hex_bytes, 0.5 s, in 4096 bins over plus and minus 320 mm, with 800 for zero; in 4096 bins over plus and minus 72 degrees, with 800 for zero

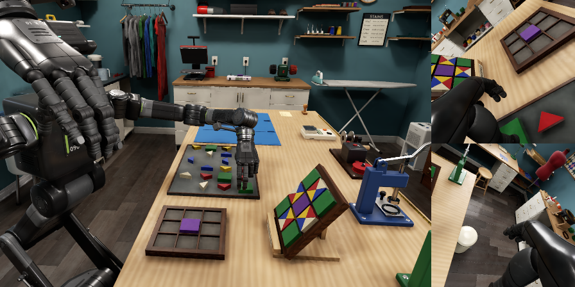R -175 122 336, 0 100 0, 91 0 -42, 96, tips 15 -12 123, 21 106 124, 4 106 125, -13 107 122, -28 104 102. L 97 477 871, 0 100 0, 0 0 100, 68, tips 15 -5 124, 24 -88 125, 7 -88 126, -10 -40 66, -22 -39 59. Camera 540, 1 36 93, 100 -2 0

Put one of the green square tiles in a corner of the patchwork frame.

8048007FF8008008000008008008008008008008008008008008008008008008007A18818368068027F24A5800800800800800800800800800800800800800800800
